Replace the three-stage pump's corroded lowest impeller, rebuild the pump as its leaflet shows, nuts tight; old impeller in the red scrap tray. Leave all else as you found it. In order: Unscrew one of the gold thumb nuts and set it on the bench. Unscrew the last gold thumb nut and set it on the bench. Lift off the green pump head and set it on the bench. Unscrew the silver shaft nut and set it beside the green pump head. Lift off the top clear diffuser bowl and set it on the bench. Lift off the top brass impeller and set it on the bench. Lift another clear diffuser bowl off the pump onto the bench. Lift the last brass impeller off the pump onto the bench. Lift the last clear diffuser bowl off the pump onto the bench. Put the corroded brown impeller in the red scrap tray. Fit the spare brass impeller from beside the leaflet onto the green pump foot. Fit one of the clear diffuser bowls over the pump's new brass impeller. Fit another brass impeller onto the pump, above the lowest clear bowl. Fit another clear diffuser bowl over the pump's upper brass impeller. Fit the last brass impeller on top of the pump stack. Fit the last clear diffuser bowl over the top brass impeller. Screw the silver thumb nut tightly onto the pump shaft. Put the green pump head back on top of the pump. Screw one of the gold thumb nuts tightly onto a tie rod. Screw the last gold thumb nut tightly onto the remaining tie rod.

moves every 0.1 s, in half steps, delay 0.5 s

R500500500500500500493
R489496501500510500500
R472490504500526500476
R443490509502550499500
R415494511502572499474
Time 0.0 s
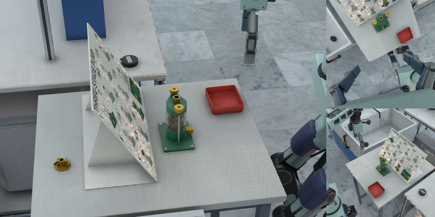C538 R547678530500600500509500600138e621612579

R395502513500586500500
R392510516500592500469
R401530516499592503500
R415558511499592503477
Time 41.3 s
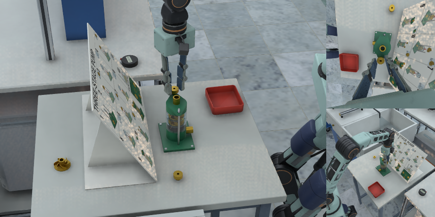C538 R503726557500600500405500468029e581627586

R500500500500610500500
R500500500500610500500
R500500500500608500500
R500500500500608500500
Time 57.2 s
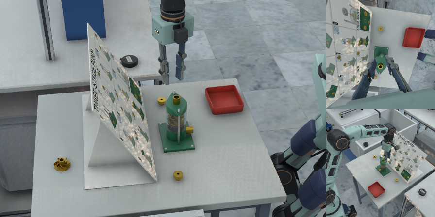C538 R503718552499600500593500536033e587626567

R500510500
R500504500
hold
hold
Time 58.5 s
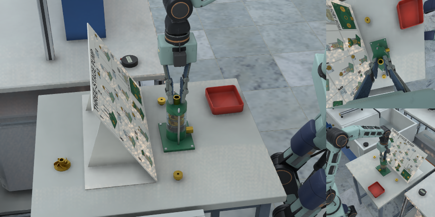C538 R505727546500600500599500514019e586627562

R585488448
R589504446
R582534450
R570562457
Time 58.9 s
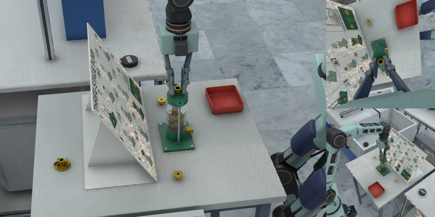C538 R507716545500600500599501514019e592624564

R550584467
R534598479
R519604489
R510598494
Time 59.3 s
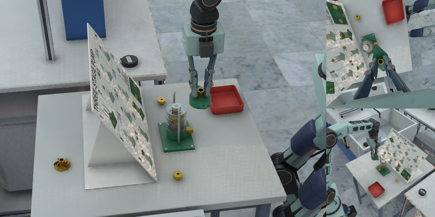C538 R525716533499600500599501514019e604618564

R507582496
R504562500
R501540502
R501524502
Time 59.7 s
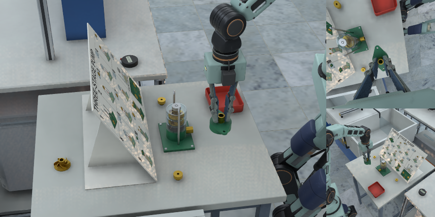C538 R535735527500600501599500514019e602621559

R499510498
R500504500500500500513
R500502500
hold
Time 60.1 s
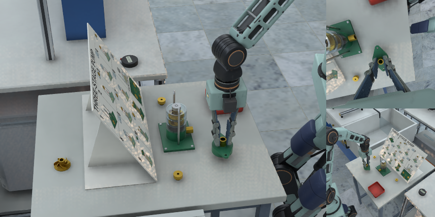C538 R536752526500600500599500514019e596625555

hold
hold
hold
R500482500500502500500
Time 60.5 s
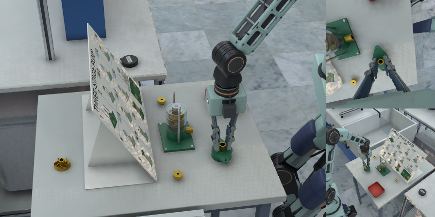C538 R536754526500600500599500514022e595625554

R498462501500508500500
R495436503500520500500
R490418506500532500500
R479410512500538500500
R466412521500538500500
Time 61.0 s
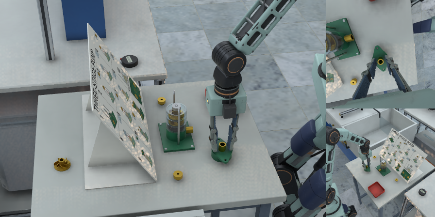C538 R536754526500600500599500514032e596625555

R447430532502538499500
R430450543502540499500
R420478549502540499500
R416496554500540500500
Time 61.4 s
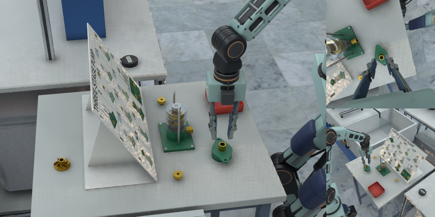C538 R534739527500600500600500496032e602620559

R420512549500536500500
R432520542500532500500
R457530526501522502500
R480536513501514502500
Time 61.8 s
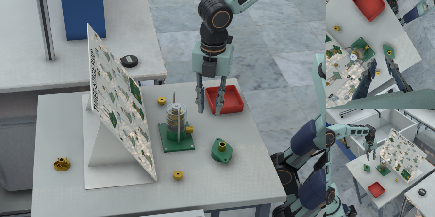C538 R522724535500600500594500466032e598622560

R493530504
R499520503501502502482
R500510500
hold
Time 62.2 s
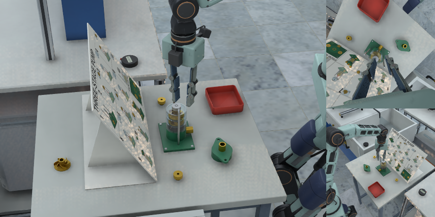C538 R506727545501600500582499443032e587629558

hold
hold
hold
hold
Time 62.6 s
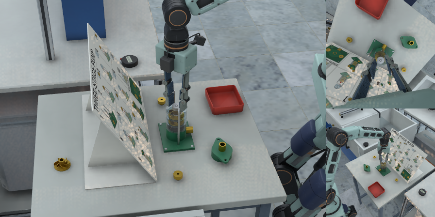C538 R505733546500600500580500440030e585630557

hold
R500500500498460501500
R500500500498420501500
R500500500497400499500
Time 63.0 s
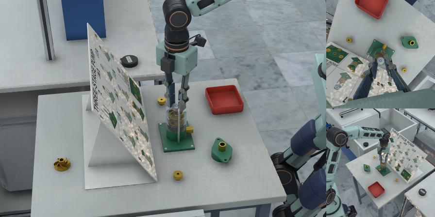C538 R504733546500600501580500440024e585630557

R500500500497394499500
R502500499499392498500
R501500497499392498500
R501500497499390498500
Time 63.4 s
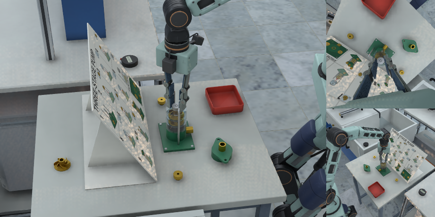C538 R504733546500600500594500465024e585629559

R502500499499392498500
R502500499499392498500
R502500499499390498500
R501500497499390498500
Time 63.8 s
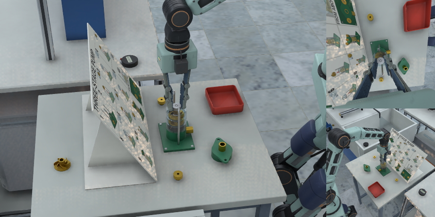C538 R504733546500600500589500545024e584629565

R501500497499392498500
R501500497499392498500
R501500497499392498500
R502500499499392498500
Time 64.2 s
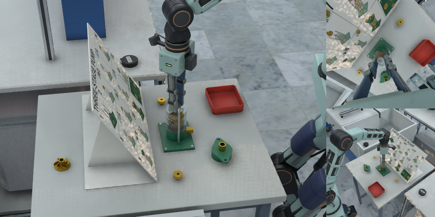C538 R504733546499600500527500596024e582628570

R502500499499390498500
R502498499499390498500
R502498499499392498500
R502498499499392498500
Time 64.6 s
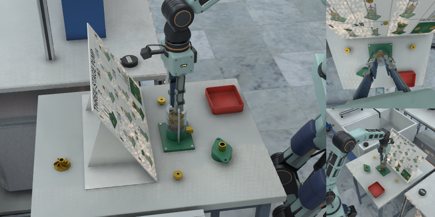C538 R504733546499600500448499586024e581628575

R502498499499392498500
R502498499499390498500
R501498497499392498500
R501498497499392498500
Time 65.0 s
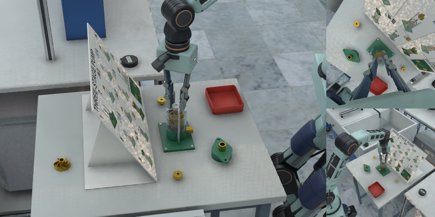C538 R504733546499600500402499519024e579629580

R501498497499392498500e490508519
R501498497499400498500
R501498497499414498510
R501498497500448500506
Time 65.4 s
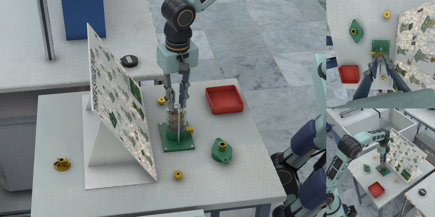C538 R505733546499600500419500441024e577630585

hold
hold
R499502503499508498500
R499502503499540498500
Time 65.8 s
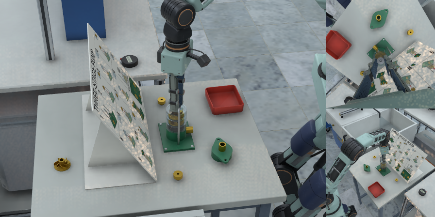C538 R505733546500600500480500402024e575632590

R500500500500576500500
R499498498501596502500
R500500500502604499500
R501500502502610499500
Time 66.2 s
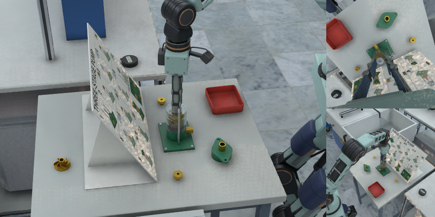C538 R505733546500600500486500401030e575632590

R500500500500608500500
R500500500500608500500
R500500500500608500500
R500500500500608500500
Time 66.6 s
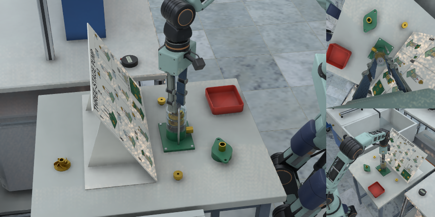C538 R505733546500600500428500431030e577630585

R500500500500608500500
R500500500502610499500
R500500500502610499500
R500500500500610500500
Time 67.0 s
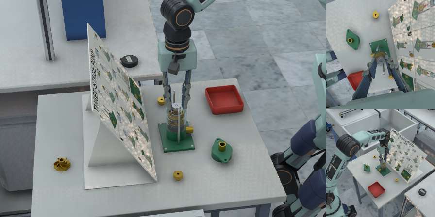C538 R505733546500600500400500507030e579629580

R500500500500608500500
R500500500502610499500
R500500500502606499500
R500500500501606502500
